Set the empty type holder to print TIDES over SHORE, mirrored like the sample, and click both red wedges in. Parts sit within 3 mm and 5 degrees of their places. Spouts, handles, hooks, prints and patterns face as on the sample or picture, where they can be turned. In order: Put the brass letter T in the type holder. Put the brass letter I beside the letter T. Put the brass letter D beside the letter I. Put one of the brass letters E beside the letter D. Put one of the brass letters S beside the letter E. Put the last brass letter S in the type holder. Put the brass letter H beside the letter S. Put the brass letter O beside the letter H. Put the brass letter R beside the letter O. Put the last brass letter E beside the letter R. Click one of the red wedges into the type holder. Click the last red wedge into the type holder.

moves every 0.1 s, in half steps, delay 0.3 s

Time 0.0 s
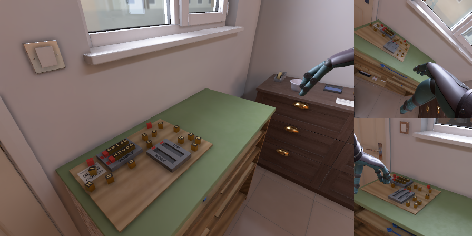C531 R588543347499600500432499574096t515488623i521606624m504606625r487607622l472604602e593435264

hold
B504497500
R499500498 B513490500
B525481500
B536473500
B543467500
B547465500
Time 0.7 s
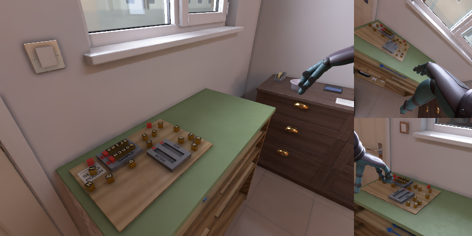C531 R588543350499600501432499574096t515488623i521606624m504606625r487607622l472604602e592435267

B546465500
B542469500
B534475500
B523483500
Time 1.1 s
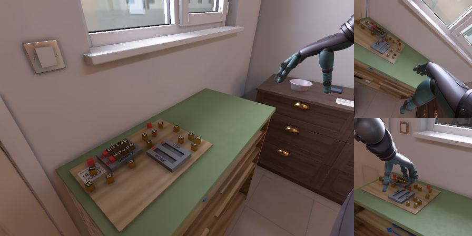C531 R586544375499600500432499574096t515488623i521606624m504606625r487607622l472604602e590435288

R501496492 B510492500
hold
hold
hold
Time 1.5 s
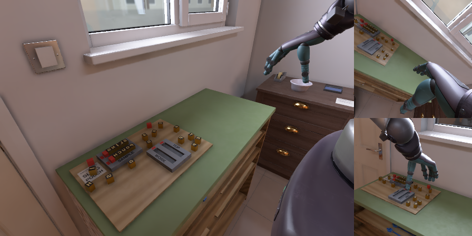C531 R584544392500600500432500574096t515488623i521606624m504606625r487607622l472604602e588435307

hold
hold
hold
hold
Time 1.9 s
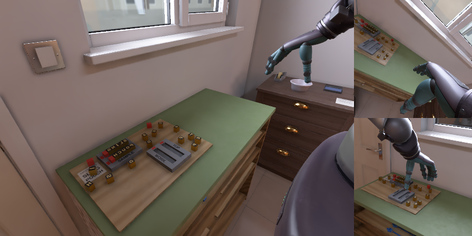C531 R584543390499600500432499574096t515488623i521606624m504606625r487607622l472604602e588435307

hold
Ri499500500m500496500
Ri497500500m500476497r500484501l500495502
Ri496500500m501450480r500456492l502471507
Ri496500500m502447456r502439465l506443491
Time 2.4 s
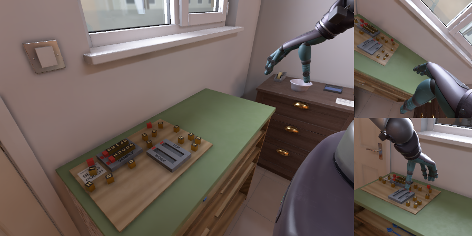C531 R584543391499600500432499574096t515488623i521606624m504606625r487607622l472604602e588435308

Ri497500500m502468458r503455448l507443463
Rm501489476l504470455
Rl500494469
Rm500499495l500502489
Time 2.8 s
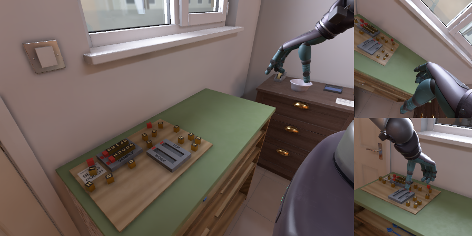C531 R584543391499600500432499574077t515488623i517605624m505554602r488558610l474569608e588435308

R499500498t500503501i500497501r500501496l501501496
R491506501500496500500t500512501i500488501
R481516504500488500500t500511501i500488501
R460534509499474498500t500512500i500489500
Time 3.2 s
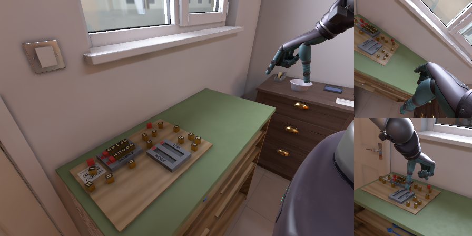C531 R584543391499600500432499574071t515488623i515604624m506543577r490539570l478539561e588435308

R436554514499458498500t500511500i500490500
R411574519500444500500t500512500i500489500
R393588525500432500500t500512500i500490500
R382596528500426500500t500511500i500489500
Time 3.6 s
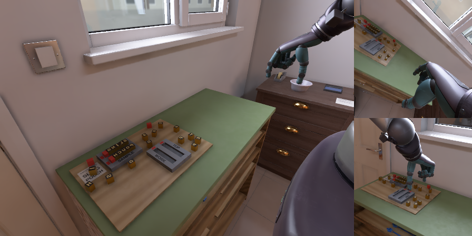C531 R581546391500600500428500570051t515501624i515590626m506543574r490540567l479539560e590436310

R378600528500424500500t500510500i500493500
R377600527500424500500t500508500i500494500
R375602525500422500500t500506499i500490498m500500499r500500499l500500499
R375600525500422500500t500500499i500497500m500501500l500499500
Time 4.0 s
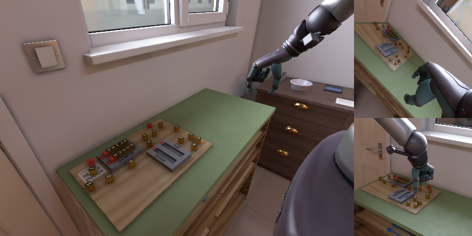C531 R566559395500600500409500541030t515515624i515577626m506543574r490540567l479539560e597445326

R375602525500422500500t501508498i501490498m500500499l500500499
R378600525501424502500t502522494i503479493m500500497r500500497l500500498
R378600525501424502500t499500501i499503500m500500501r500500501l500500501
R386594522501428502500m500500502r500500501l500500501
